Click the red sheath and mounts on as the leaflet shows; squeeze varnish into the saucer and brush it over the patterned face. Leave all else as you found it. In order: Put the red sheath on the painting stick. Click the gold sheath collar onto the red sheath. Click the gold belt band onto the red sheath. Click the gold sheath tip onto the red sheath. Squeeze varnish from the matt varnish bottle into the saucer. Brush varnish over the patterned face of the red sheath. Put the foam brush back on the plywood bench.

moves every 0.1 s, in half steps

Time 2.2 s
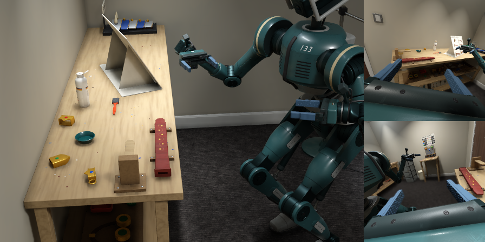C528 R520680700538506408408498462110e557720770 L586669583406507535535512593110e670724596

hold
R500498500 L500498500
R500490500e500490500 L500490500e500490500
R500478500e500478500 L500478500e500478500
R500470500e502468501 L500470500e499468502
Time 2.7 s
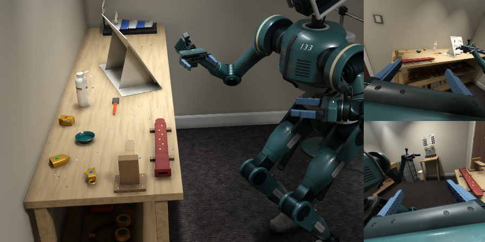C528 R520678700538506408408498462110e557718770 L586667583406507535535512593110e670722596

R500462500e500462500 L500462500e500462500
R500454500e497458501 L500454500e500456496
R500448500e496456500 L500448500e499454491
R500454500e498458499 L500454500e500456496
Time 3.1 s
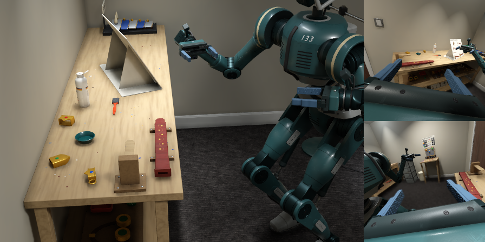C528 R520667700538507408408498462110e556709770 L586656583406507535535512593110e670712595

R500456500e500458500 L500456500e501458498
R500458500e500458500 L500458500e500460500
R500462500e502460501 L500462500e499462502
R500462500e502460501 L500462500e499462502
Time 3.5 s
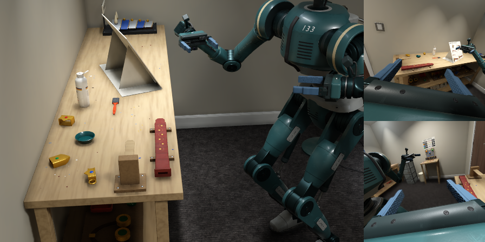C528 R520659700538507408408498462110e556699770 L586648583406507535535512593110e669703595

R500462500e503460499 L500462500e501460503
R500460500e501460498 L500460500e501458503
R500458500e500458500 L500458500e500458500
R500458500e500458500 L500458500e500458500
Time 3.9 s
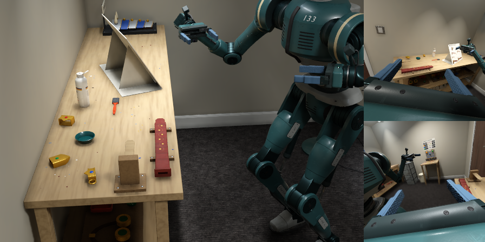C528 R520649700538506408408498462110e556690770 L586638583406507535535512593110e670694595

R500458500e500458500 L500458500e500458500
R500458500e500458500 L500458500e500460500
R500460500e500460500 L500460500e500460500
R500460500e500460500 L500460500e500460500
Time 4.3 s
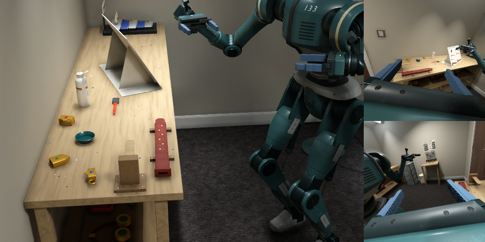C528 R520640700538507408408498462110e556681770 L586629583406507535535512593110e670685595

R500460500e500460500 L500458500e500460500
R500460500e500460500 L500460500e499460502
R500460500e500460500 L500460500e499460502
R500460500e502460501 L500462500e501460503
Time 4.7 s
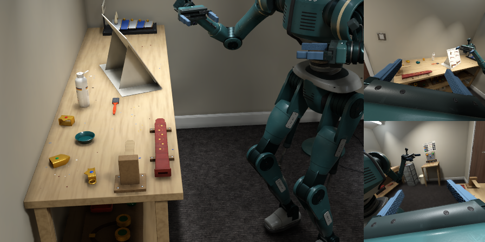C528 R520631700538507408408498462110e556672770 L586620583406507535535512593110e669676595

R500464500e504462500 L500466500e502462505
R500474500e507466498 L500474500e502468511
R500486500e504478500 L500484500e500480506
L500494500
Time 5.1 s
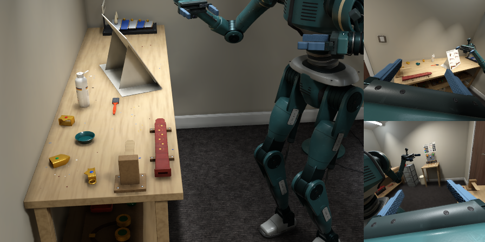C528 R520625700538507408408498462110e557665770 L586614583406507535535512593110e670669597

R500498500
hold
hold
hold
hold
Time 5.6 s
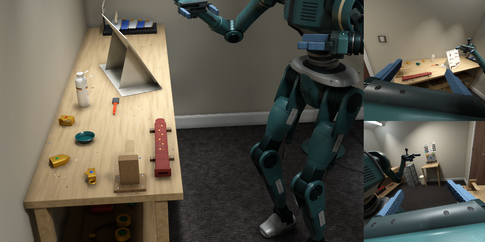C528 R520625700538506408408498462110e557665770 L586614583406507535535512593110e670669596

B505502500
B513505501
B521508502
B529510503
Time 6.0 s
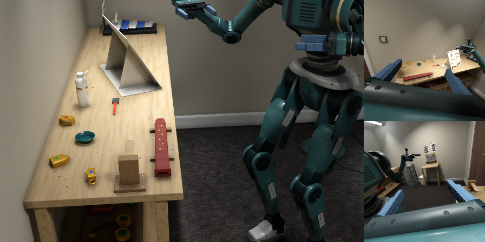C528 R516624696538506408408498462110e553665766 L583613579406507534535512593110e666669592

B537513504
B544516504
B549518504
B554520505
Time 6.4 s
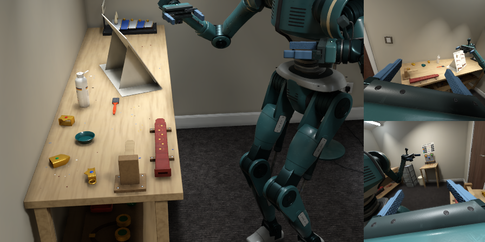C528 R503624680539507408408498461110e539665750 L571614563406507533534512593110e654669578

B558522505
B561523505
B563523506
B564523506
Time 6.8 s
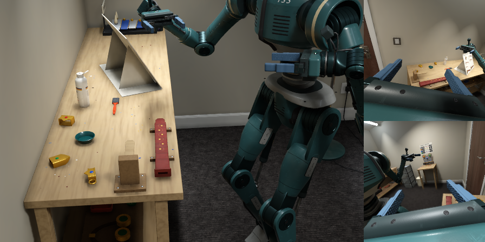C528 R484624656541507409409498459110e519665727 L554614540405507532532512594110e637669557

B564523506
B562523506
B559522506
B556521505
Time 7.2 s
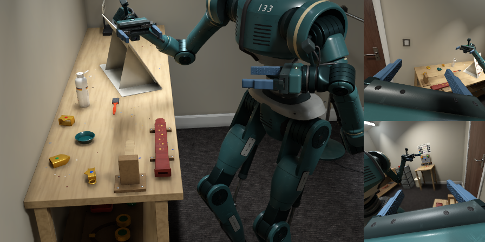C528 R465625631543507410410498457110e499665702 L537614517405507530531512594110e620669535

B552519504
B546517504
B540515504
B533512503
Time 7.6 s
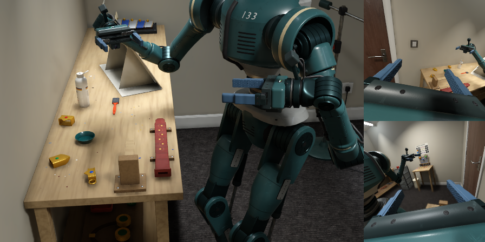C528 R451625612544507410410498456110e484665684 L524614499404507529529512595110e608669518

B525509502
B517506502
B509503501
hold
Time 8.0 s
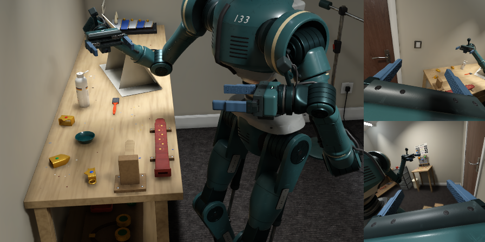C528 R446625604544507411410498456110e478665677 L520614492404507528529512595110e603669511

hold
hold
hold
hold
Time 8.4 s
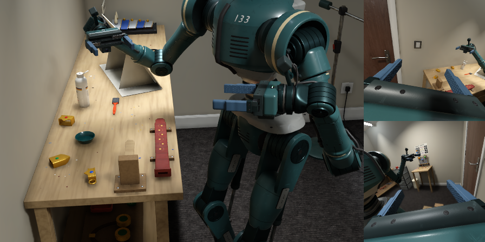C528 R446624605544506411410498456110e478665677 L520613492404507528529512595110e603669511

E491507
E467527
E435554
E407577
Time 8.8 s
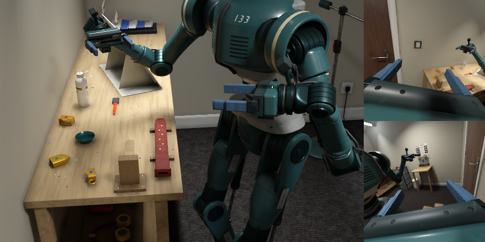C528 R446624604544507411410498456110e478665677 L520614492404507528529512595110e603669511

E394587
E403580
E431557
hold
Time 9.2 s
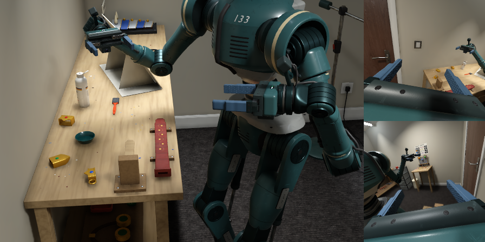C528 R446624604544506411410498456110e478665677 L520614492404507528529512595110e603669511

hold
hold
hold
hold
hold
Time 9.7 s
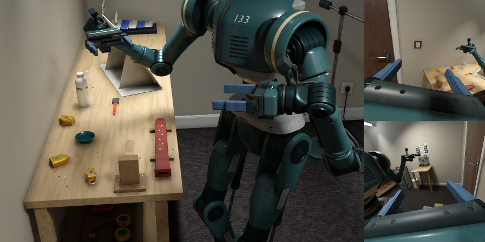C528 R446624604544506411410498456110e478665677 L520614492404507528529512595110e603669511

R502502500500500500496
R508516499502502502500
R516536498507504503491
R526558498515506506500
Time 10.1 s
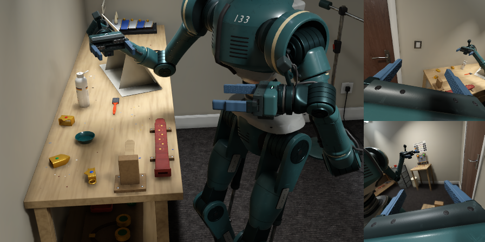C528 R448630604542511410409498458098e481666678 L520614492404507528529512595110e603669511

R534574497522510509492
R538584496526514510500
R538586496528514512492
R538586496530514512500
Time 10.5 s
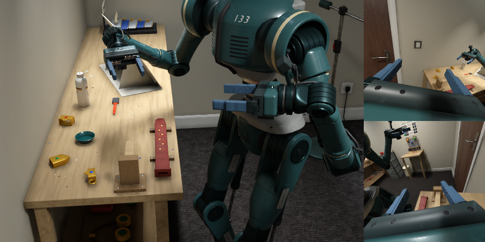C528 R457649603531532410406498467082e494669685 L520614492404507528529512595110e603669511

R538588498530514510492e562506523
R538588498529514508500e562504519
R538586498531514507500e558500519
R538586500531514507500
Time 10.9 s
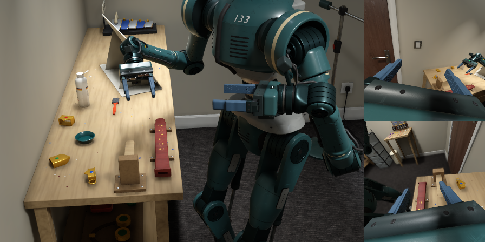C528 R465668602519554418403499477074e508670689 L520614492404507528529512595110e603669511

R538586500531514505500
R538586500531514505500
R538586500531514505497
R539582502531514503500e546502495
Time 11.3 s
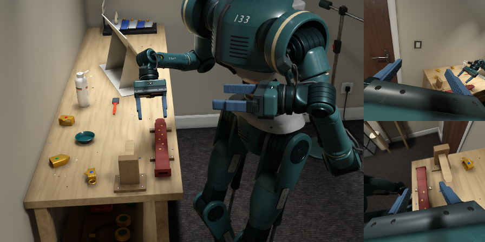C528 R473685602509570429401500486074e519668692 L520614492404507528529512595110e603669511

R535576503527512502500e541506490
R527558502521508503500
R518540501512504502500
R510520500506502499500
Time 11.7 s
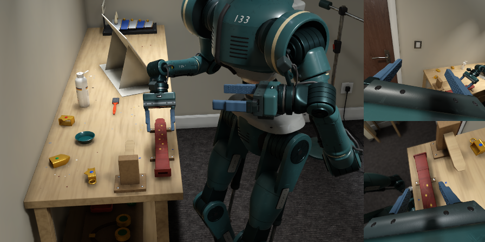C528 R479699603504581441400500493071e526669691 L520614492404507528529512595110e603669511

hold
R500500500
hold
R500502500
R499518504
R499534508
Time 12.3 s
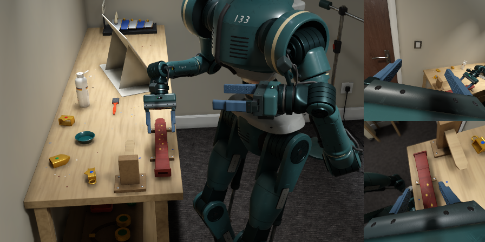C528 R479701603504581441400500493071e526669691 L520614492404507528529512595110e603669511

R501548506
R500556502500502502500
R501552494e516506487
R502546488500500500460e511510482
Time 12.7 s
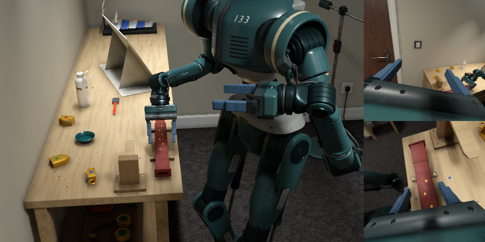C528 R479712603503581441400500494071e530669690 L520614492404507528529512595110e603669511

R500540488500500500460
R500534490500500500460
R499520496500500500460
R500506498500500500460
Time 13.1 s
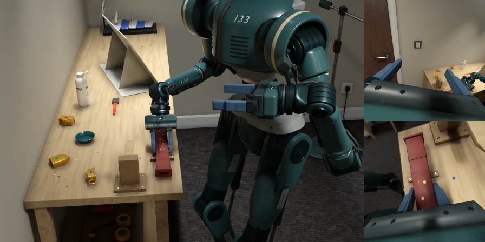C528 R479719601503581441400500494044e530671687 L520614492404507528529512595110e603669511

R500502500500500500490
R500502500500500500490
R500502500500500500490
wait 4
R499482504
R493460509
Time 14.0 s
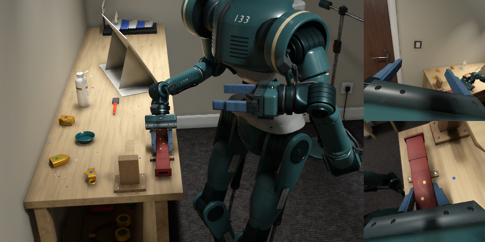C528 R479718601503581441400500494044e530670688 L520614492404507528529512595110e603669511

R487438522
R481424537e486480530
R478424554e488472538
R472436569e489464546
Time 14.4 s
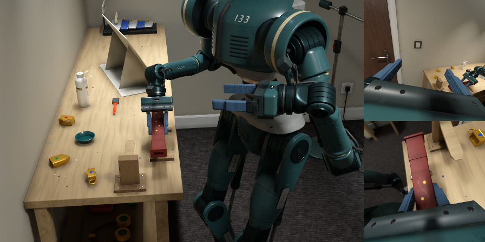C528 R475703609503581441400500494044e527666694 L520613492404507528529512595110e603669511

R464456580e493460548
R456472586e496462541
R448494583
R441514576
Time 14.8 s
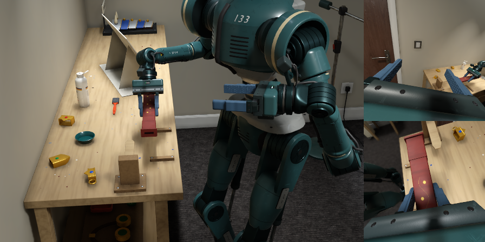C528 R466696628503580441400500494044e526658703 L520614492404507528529512595110e603669511

R437530550
R439540524
R452536501
R466526491
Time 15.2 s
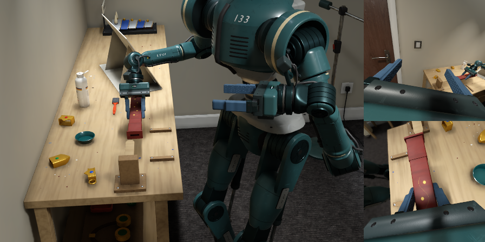C528 R454703635504580441400500494044e517659703 L520614492404507528529512595110e603669511

R483512493
hold
R500500500
hold
hold
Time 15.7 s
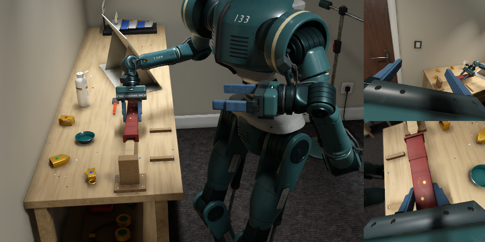C528 R451705633503581441400500494044e515660702 L520614492404507528529512595110e603669511

hold
R498496490502498502500
R497492480
R498494476
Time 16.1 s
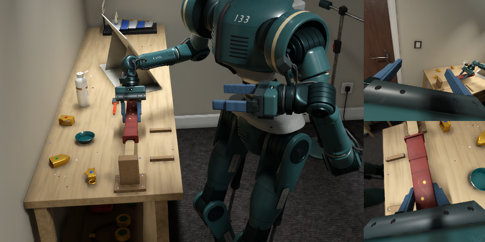C528 R451704630503581442400499493044e514660702 L520614492404507528529512595110e603669511

R502498471
R502498461
R502498449e484522476
R504500437e481528467
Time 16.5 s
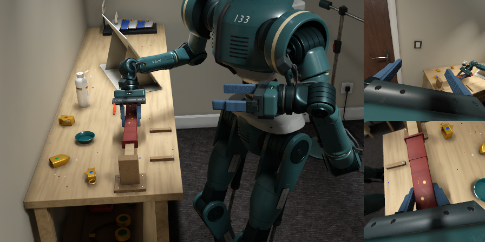C528 R451704621503581442400499493044e511663698 L520614492404507528529512595110e603669511

R505500426
R504498422
R506498422
R506498432
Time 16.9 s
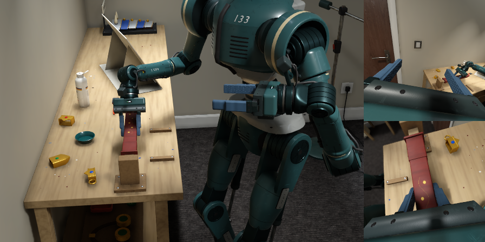C528 R452704604503581442400499493044e504669689 L520614492404507528529512595110e603669511

R504498445
R502498459
R501498469
R502498475e499512478
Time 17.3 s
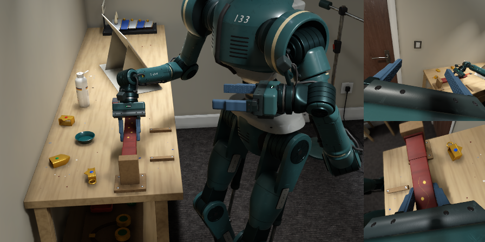C528 R453704597503582443400499493044e501672683 L520613492404507528529512595110e603669511

R503498469
R501496469
hold
hold
R501496482
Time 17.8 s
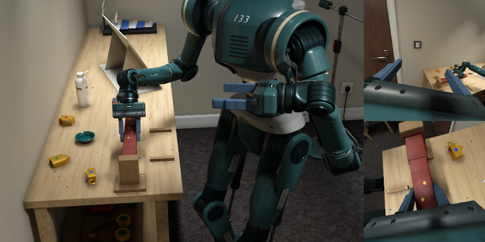C528 R453705597503583444400500493044e501673681 L520613493404507528529512595110e603669511

R500496490
R500496500
R499496506
R499496506
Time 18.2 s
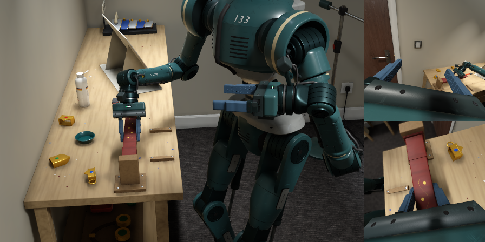C528 R453705597503582443400500493044e501672683 L520614491404507528529512595110e603669511

hold
hold
R499498506498498502520
hold
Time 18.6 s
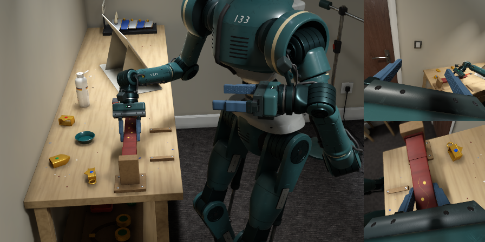C528 R453705597503582442400499493044e502672683 L520614492404507528529512595110e603669511

hold
R501500504498500500500
hold
R500500500
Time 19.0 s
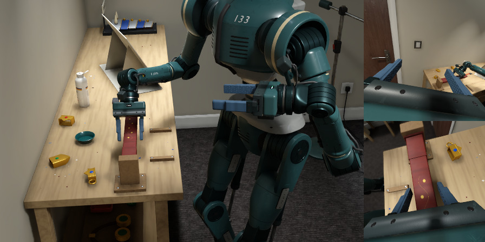C528 R453704598503581442400499493064e502672684 L520614492404507528529512595110e603669511

R500490502
R499470508
R496448515500502500500
R493428517502508500500e483490509
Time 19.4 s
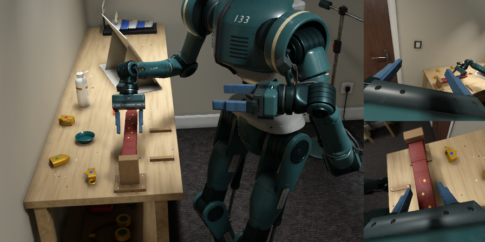C528 R452696600502581442400498495064e501670686 L520614492404507528529512595110e603669511

R485418521502518500500e483492505
R479420521502528500500e484492502
R472428527502536500497e484492500
R466432531504538499500e478492499
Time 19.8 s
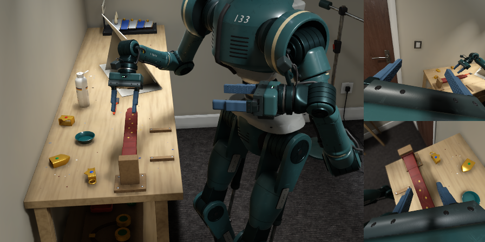C528 R447679606489582444402499517061e497669687 L520614492404507528529512595110e603669511

R461436536504536497500e473492498
R456442541504536497500
R452452546502538500500
R447460551502538500500
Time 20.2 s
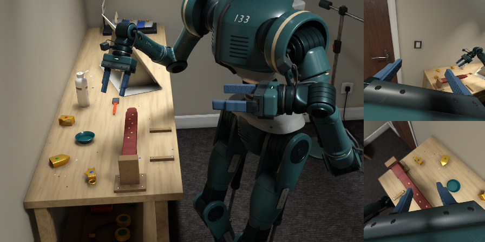C528 R437666615475583451411499545061e491666687 L520614492404507528529512595110e603669511

R443470553504536497500e474478514
R440480556504536497500e476468528
R438490558504538499497e486474524
R438502560502538500500
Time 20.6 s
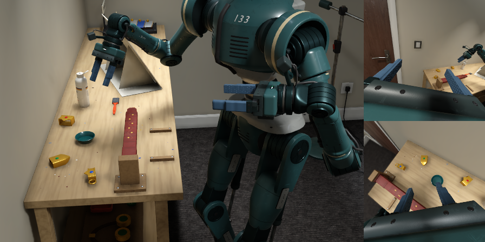C528 R424663628464585462427499568058e487661691 L520614492404507528529512595110e603669511

R438512560502538498500
R440522558504538497500
R442530555504538499500
R445538553502536498500
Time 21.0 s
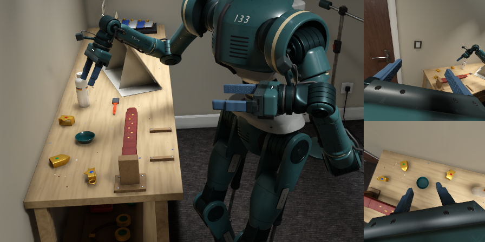C528 R411668641456586475449500586058e487660692 L520614492404507528529512595110e603669511

R451546548502536498500
R452552544502538498500e504516483
R456558541502538498500e503518477
R461562538502538498500e503518479
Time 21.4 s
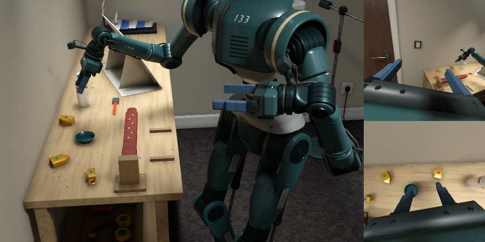C528 R400680651453588488476500597058e487663689 L520614492404507528529512595110e603669511

R465566534502538498500
R468570529502536498500e496506488
R473574524500536498500e494494503
R477574522500536498500e489490506
